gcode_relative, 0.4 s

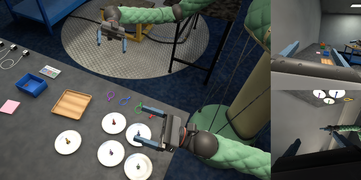R 821 -102 307, 16 97 -16, -89 7 -45, 110. L 787 316 322, 87 -44 22, -43 -90 -12, 110. Camera 878 632 887, -14 -62 -77, -98 22 0

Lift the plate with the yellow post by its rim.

T1 G91 G1 X16.0 Y42.0 Z-47.0 A-6.9 B-12.1 C-0.3 S57.6
T2 G91 G1 X68.0 Y-24.9 Z-56.7 A4.7 B3.7 C-2.8 S44.6
